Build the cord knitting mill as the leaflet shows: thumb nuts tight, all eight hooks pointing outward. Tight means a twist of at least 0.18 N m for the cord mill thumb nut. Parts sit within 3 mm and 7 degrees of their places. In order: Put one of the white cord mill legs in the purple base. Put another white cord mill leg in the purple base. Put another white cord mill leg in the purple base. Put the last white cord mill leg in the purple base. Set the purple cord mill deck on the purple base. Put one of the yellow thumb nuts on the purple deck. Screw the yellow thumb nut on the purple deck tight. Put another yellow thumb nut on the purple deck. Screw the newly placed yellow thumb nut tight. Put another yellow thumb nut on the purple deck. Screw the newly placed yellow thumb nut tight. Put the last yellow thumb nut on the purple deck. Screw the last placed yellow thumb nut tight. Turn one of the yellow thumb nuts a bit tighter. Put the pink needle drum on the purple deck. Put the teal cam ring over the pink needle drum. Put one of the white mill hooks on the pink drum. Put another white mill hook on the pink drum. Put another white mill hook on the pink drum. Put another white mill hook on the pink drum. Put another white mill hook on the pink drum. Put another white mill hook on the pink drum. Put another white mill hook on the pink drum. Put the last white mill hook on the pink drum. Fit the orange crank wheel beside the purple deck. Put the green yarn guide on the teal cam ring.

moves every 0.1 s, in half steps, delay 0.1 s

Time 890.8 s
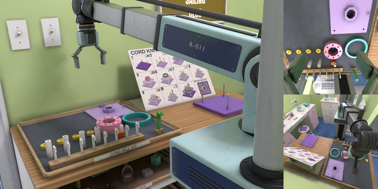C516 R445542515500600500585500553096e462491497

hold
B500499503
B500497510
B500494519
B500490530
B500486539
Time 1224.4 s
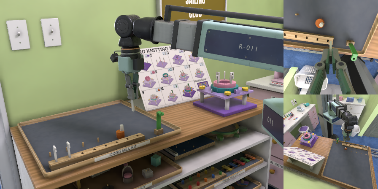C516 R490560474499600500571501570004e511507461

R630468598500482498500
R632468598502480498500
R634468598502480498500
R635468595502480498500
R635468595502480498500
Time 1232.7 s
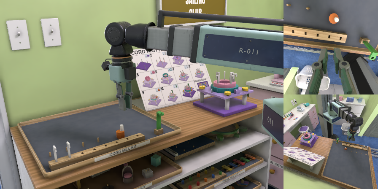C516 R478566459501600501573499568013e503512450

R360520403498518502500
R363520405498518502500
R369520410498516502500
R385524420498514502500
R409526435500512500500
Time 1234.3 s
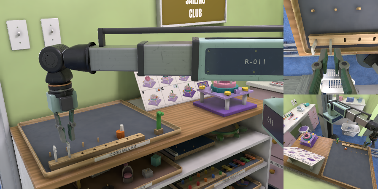C516 R439580432500600500585500553013e464525428

R500532500
hold
hold
hold
R500500500500500500487
hold
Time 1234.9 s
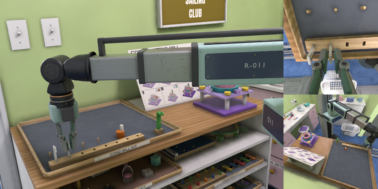C516 R439585432500600500585500552013e464528428

hold
hold
R500496500
R500480500
R500458502
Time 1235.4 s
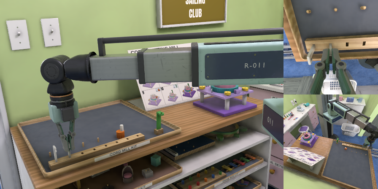C516 R439585432500600500585500552004e464527428

R508432511500504500500
R518416528500512500500
R539426557500526500500
R559448584500538498500
R577468610500550498500
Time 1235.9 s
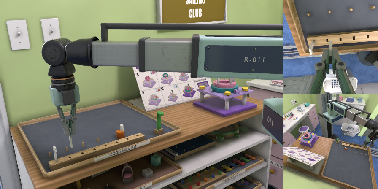C516 R442573436499600500588501547004e467517431

R587476623500556500500
R595478625502560500500
R602478627502560500500
R603480624502562498500
R605480624502562498500
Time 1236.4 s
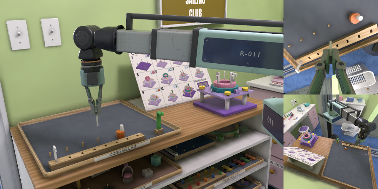C516 R462566462500600500600500506004e487512455

R609478619502562500500
R610478617502562500500
R614478615500562500500
R616480612500562498500
R619478610500562498500
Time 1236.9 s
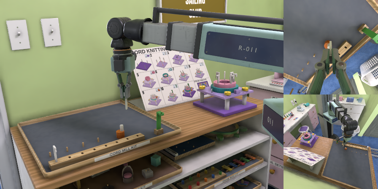C516 R482562484499600500594500466004e503509471

R621478607502562498500
R625478605502562500500
R626480603502562500500
R628478598502562500500
R629478596502562498500
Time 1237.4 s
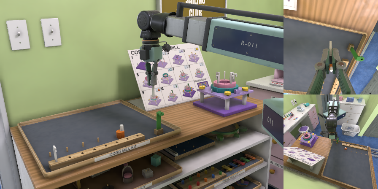C516 R507558507499600500570500429004e525505489

R631478594500562498500
R635480591500562498500
R636480587500562498500
R638478583502562498500
R639478581502562498500
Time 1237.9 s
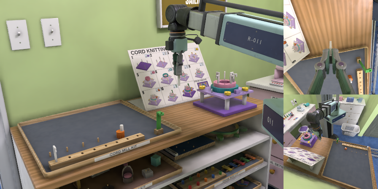C516 R538553528499600499528500404004e552501508

R641478578502560498500
R640480572500558500500
R633484567500556500500
R615504556500548498500
R594526545500538498500
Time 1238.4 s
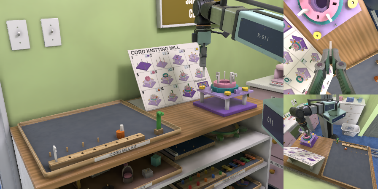C516 R563549541499600500490500400004e571498518

R559542528502524498500
R530544514
R511532504
hold
hold
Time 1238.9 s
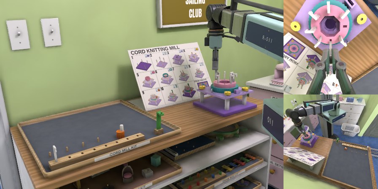C516 R576556547500600500473500404004e581503523

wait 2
R498500500
R498504500
R498506498
R498510498
R500512500
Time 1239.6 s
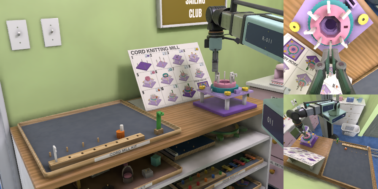C516 R576557547500600500473500404004e581504523

R500514500
R500514500
R500514500
R500514500
R500514500
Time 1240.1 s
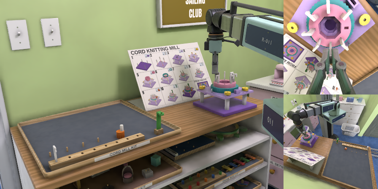C516 R576560547500600500473500404004e581506523

R500514500
R500514500
R500514500
R500514500
R500514500
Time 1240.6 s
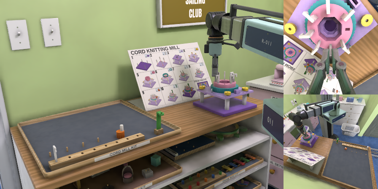C516 R576563547500600500473500404004e581509523

R500514500
R500510500
R500506500
hold
hold
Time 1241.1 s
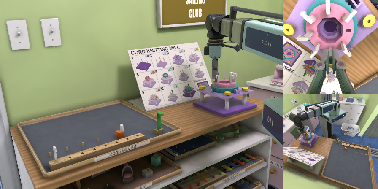C516 R576565547500600500473500404004e581511523

hold
R500500500498500500510
R500500500498500500507
hold
hold
R500490500
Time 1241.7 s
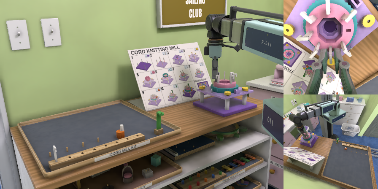C516 R576565547500600500473500404013e581511523

R500468500
R495442497502498500500
R488418490502494500500
R468424472500484500500
R440450450500472500500
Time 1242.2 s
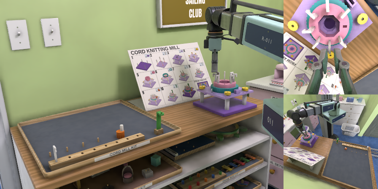C516 R574554546500600500476500403013e579502522

R412482426500458500500
R389504407500448500500
R378516397498442500500
R373520393498438500500
R373520391498438500500
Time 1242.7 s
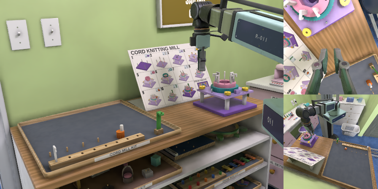C516 R555552530500600500506500400013e566501509

R373520391500438502500
R371520392500438502500
R371520392500438502500
R371520392498438500500
R371520394498438500500
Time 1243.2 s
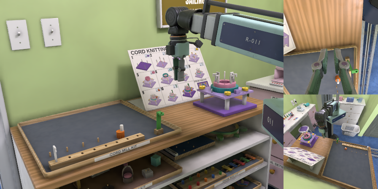C516 R529557508500600501549500413013e545504490

R371520394498438502500
R371520394498438502500
R371520392498438502500
R371520392498438500500
R369520392498438502500
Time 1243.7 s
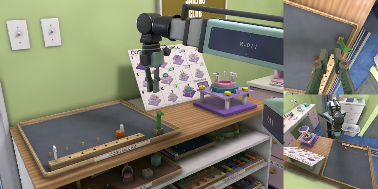C516 R500561484501600500584500446013e519508469

R369520392498438502500
R369522392498438502500
R369520392500438500500
R369520392500438500500
R369520392498438500500
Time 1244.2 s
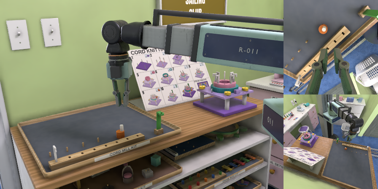C516 R475565464501600501599499483013e500511455

R371520394498438502500
R371520394498438502500
R373520393498440502500
R375520395498440500500
R385522404498446500500
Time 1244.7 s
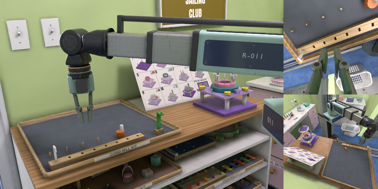C516 R446570440500600500595500531013e470515434

R401522418500452500500
R424528436500464502500
R451534459500476502500
R474532477498486500500
R488520490498494500500
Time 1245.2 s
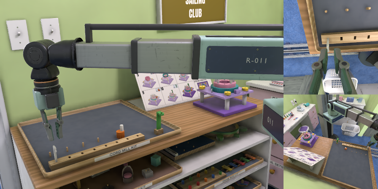C516 R432575427500600501585499553013e457518424

R495508497
hold
hold
R500518500500504500500
R500536500500508500500
R502550500500508500500
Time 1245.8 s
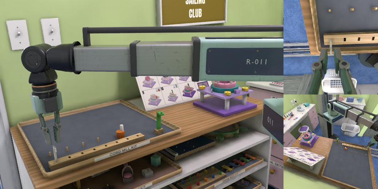C516 R431578426500600500584500554013e455522423

R502550500
R500534500
R500518500
hold
hold
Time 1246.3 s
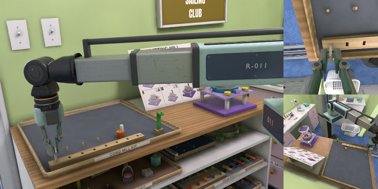C516 R431585426500600500586500551013e456528423

R500500500500500500487
hold
hold
hold
R500496500
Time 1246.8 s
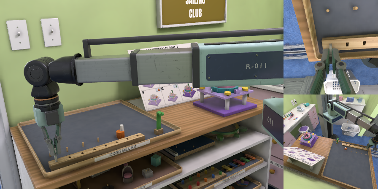C516 R431585426500600500586500551004e456528423

R500480500
R500456500
R500420500
R502394502
R516386510500502500500
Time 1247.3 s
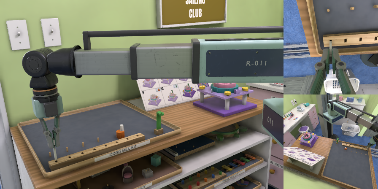C516 R431575426500600500586500551004e456519423

R534396523500506500500
R563428545500510500500
R591456565500514500500
R615478580500516500500
R627488590500520500500
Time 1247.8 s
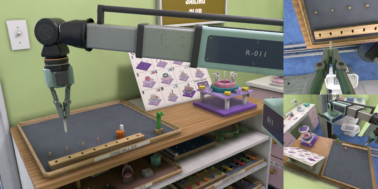C516 R441560434500600500589500546004e464507428

R631490594500520500500
R633490596502520498500
R633490596502520498500
R633490596502520498500
R633490594502520500500
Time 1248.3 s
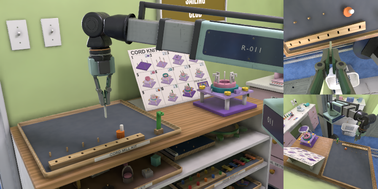C516 R471558455500600500595500532004e495505447

R633490594500520500500
R633490594500520500500
R633490596500522498500
R633490596502522498500
R633490596502520498500
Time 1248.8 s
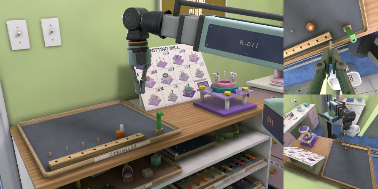C516 R499556475499600499599501517004e520504462

R633490594502520498500
R633490596502520498500
R631490596502520498500
R631490596502520498500
R631488596502520500500
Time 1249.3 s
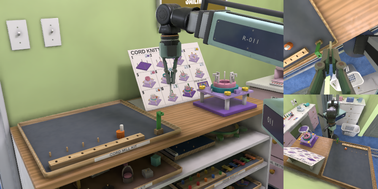C516 R527553494500600499600500503004e543502476

R633488596502520500500
R633488596502520498500
R633490596500520498500
R633490596500522498500
R634490598500522498500
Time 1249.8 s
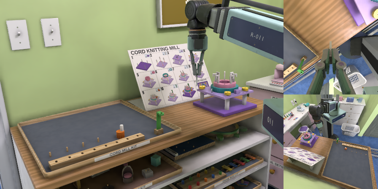C516 R554551514499600499599501488004e565501492

R631490596502520498500
R627492592502518498500
R613506582502516498500
R593522569502514498500
R562536548500510498500
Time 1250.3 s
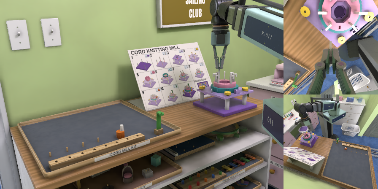C516 R577550530499600500597501476004e581499505

R534538527
R512530512
hold
R500506502502500500500
hold
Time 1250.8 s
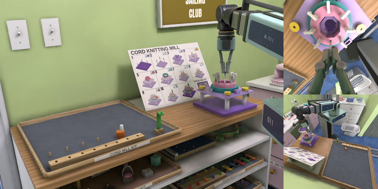C516 R583556534500600500596500473004e588504511

R500500500
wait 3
R498502500
R498506500498500500500
R498510500
R500512500
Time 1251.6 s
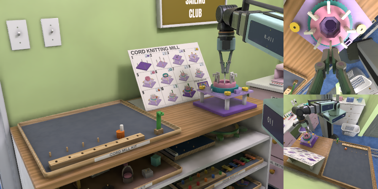C516 R583557534500600500596500473004e587505511

R500514500
R500514500
R500514500
R500514498
R500514498
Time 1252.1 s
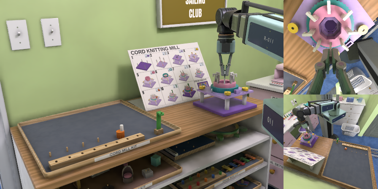C516 R583560535500600499596500473004e587507511

R500514500
R500514500
R500514500
R500514500
R500512500
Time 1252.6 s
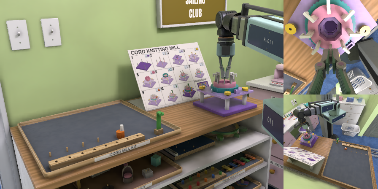C516 R583562534500600499596500473004e587509510

R500512500
R500510500
hold
hold
hold
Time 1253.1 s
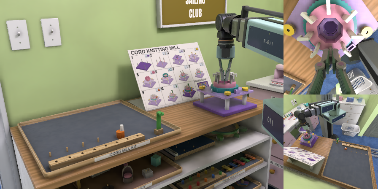C516 R583565534500600499596500473004e587511510

R500500500500500500510
R500500500500500500507
hold
hold
R500498500
